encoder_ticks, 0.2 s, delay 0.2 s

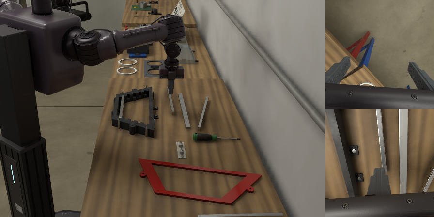R joints 103 37 -119 84 -70 13 97, 549 -234 106, 0 0 -100, 64 -77 0, 0. L joints -23 133 13 102 -59 32 127, 481 395 250, 8 -2 -100, 1 100 -2, 110. Torso joints 779. Base. Camera -798 -1192 845, 72 53 -45, 61 -80 2
3225,2467,695,3003,1251,2191,3147,0,1786,3559,2198,3212,1374,2417,3490,110,779,0,0,2048

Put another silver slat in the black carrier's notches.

3214,2432,692,2931,1251,2214,3115,38,1785,3559,2198,3211,1375,2418,3489,110,779,0,0,2048
